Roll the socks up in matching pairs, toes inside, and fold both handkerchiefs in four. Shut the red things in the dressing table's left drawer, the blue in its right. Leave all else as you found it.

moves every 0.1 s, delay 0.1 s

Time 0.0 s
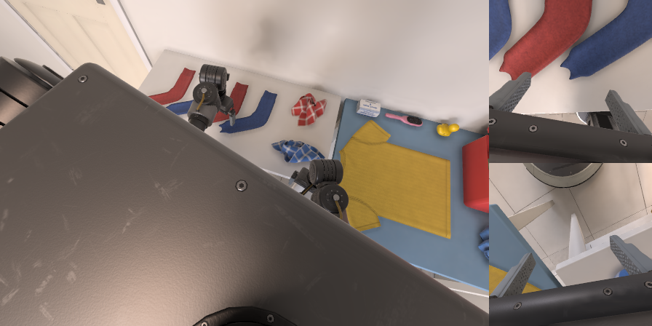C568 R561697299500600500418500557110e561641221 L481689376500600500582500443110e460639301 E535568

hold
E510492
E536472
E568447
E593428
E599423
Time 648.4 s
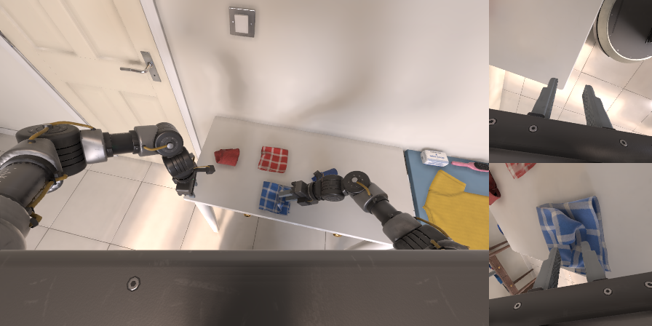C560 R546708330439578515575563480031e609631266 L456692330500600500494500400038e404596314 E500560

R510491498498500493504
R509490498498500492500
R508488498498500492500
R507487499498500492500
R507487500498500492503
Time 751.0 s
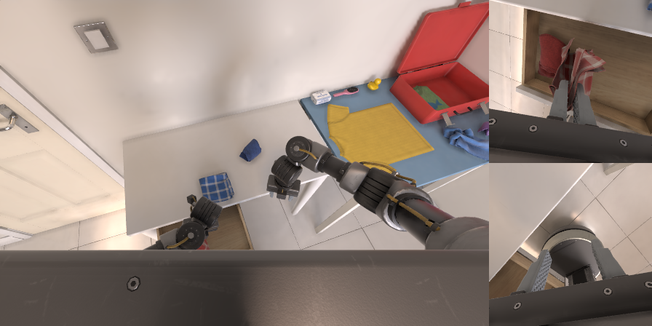C560 R541702328506600498597493475060e588621299 L458708292469595491590533528010e418641251 E500560

L489507498
L489507497500500499500
L490508497
L490509497
L490510497500500501500
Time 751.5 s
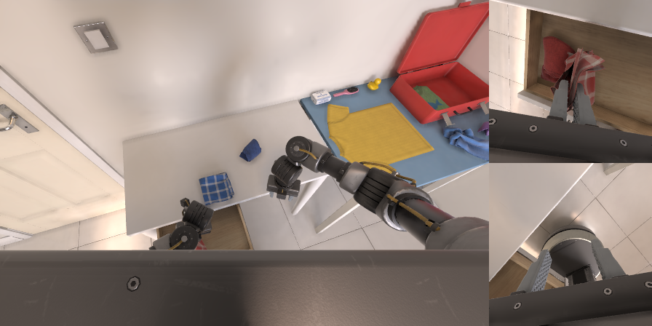C560 R541702328506600498597493475060e588621299 L453712291470595490591532528010e417642246 E500560

L491511497
L492512498500500502500
L493511498
L495510499500500502500
L501508500
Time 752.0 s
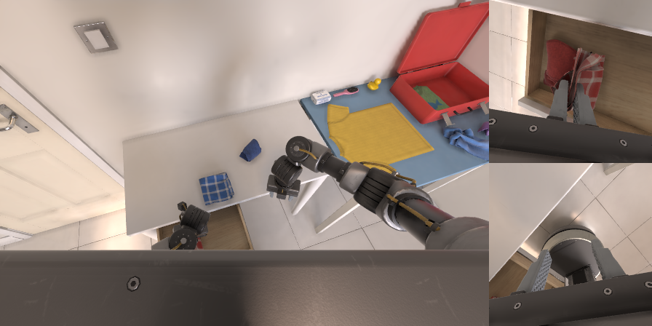C560 R541702328506600498597493475060e588621299 L449718290466594490589535528010e418642244 E500560

L507507502500500502500
L511506503499500502500
L513505504499500502500
L513504504499500502500
L513503504499500502500
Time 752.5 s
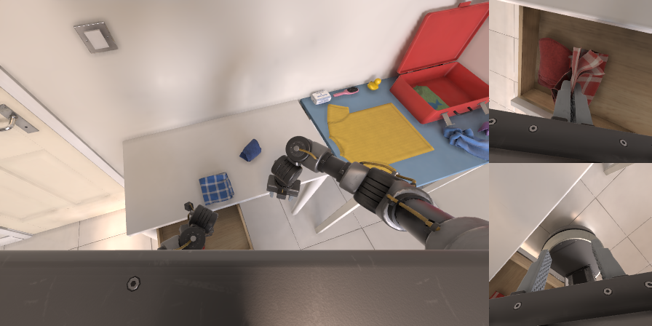C560 R541702328506600498597493475060e587621299 L455721292463592489588539527003e424643248 E500560

L512502504499500503500
L513502504
L512502503499500502500
L512501504499500502500
L510500503500500502500
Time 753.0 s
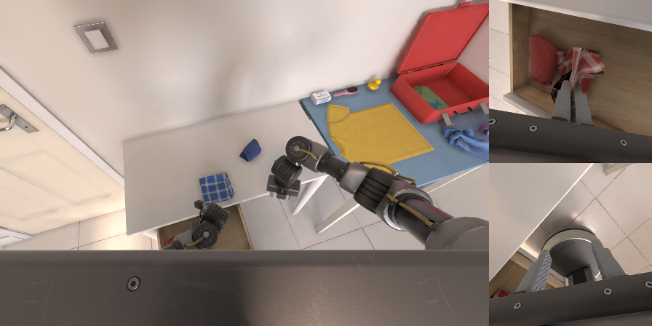C560 R541702328506600498597493475060e587621299 L460722294459590487586543526003e431643254 E500560

L508500502500500502500
hold
hold
L500500500
hold
hold
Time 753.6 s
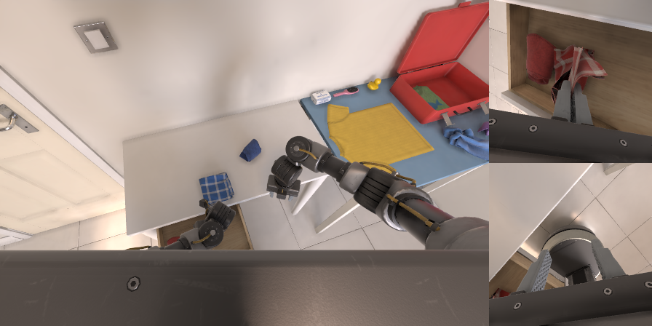C560 R541702328506600498597493475060e588621299 L463722294457590487586544526003e434643255 E500560

L500499500
L500496499500500499500
L499492499
L497488499500500498500
L496484500501500497500
L495484499501500497500
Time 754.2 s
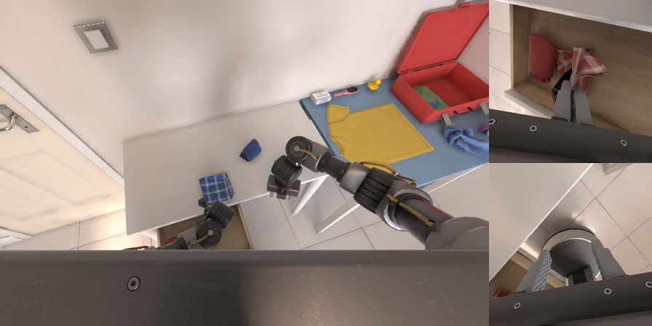C560 R541702328506600498597493475060e587621299 L462718294460591488587542526003e429643255 E500560

L494485498501500497500
L494487498501500497500
L493488498501500497500
L491489497500500498500
L490490496500500498500
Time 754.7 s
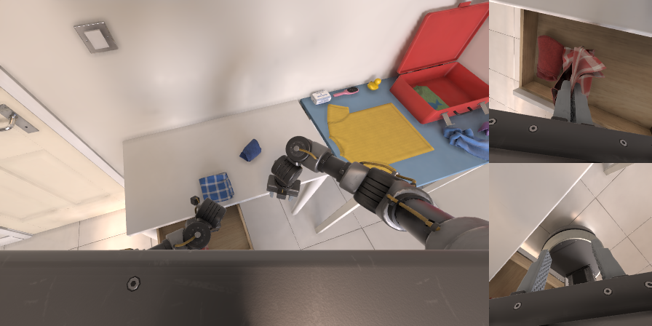C560 R541702328506600498597493475060e587621299 L458710293465593489589536527003e420642252 E500560

L488491496
L486491496501500498500e483497496
L484492496501500498500
L484494495500500498500
L484495495500500498500
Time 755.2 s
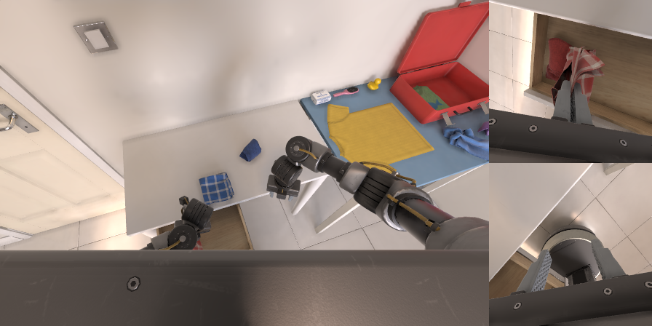C560 R541702328506600498597493475060e588621299 L451705291469594490590533527003e412640249 E500560

L484497495
L484498495500500501500
L483499495499500503500
L483500495499500505500
L482500494499500506500
